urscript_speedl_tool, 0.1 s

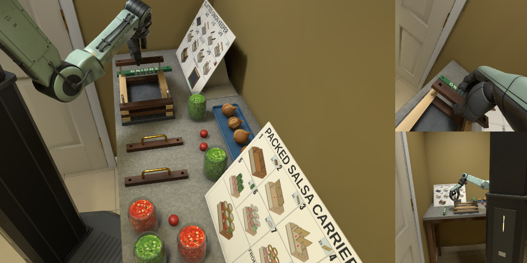R -233 571 1039, 1 100 1, -27 -1 96, 20, tips 20 37 148, 31 76 150, 8 76 150, -14 52 67. Base. Camera 711, 1 68 73, 100 -2 0

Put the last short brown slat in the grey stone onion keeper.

speedl(in_tool([-0.001, 0.001, 0.018, 0.00, 0.01, -0.13]), a=5)
rq_move(243)
set_thumb([0.000, 0.000, 0.000])
set_index([0.000, 0.000, 0.000])
set_middle([0.000, 0.000, 0.000])
set_ring([0.000, 0.000, 0.000])
set_base([0.000, 0.000, 0.00])
